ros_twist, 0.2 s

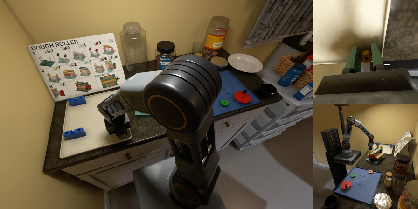R 347 202 29, 0 0 -100, 9 -100 0, 26. Base. Camera 12 143 602, 59 -20 -78, -32 -95 0

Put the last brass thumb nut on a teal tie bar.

twist: {linear: {x: 0.029, y: -0.063, z: 0.135}, angular: {x: 0.00, y: 0.00, z: 0.28}}
gripper: {position: 0.000}
cmd_vel: {linear: {x: 0.000, y: 0.000}, angular: {z: 0.00}}
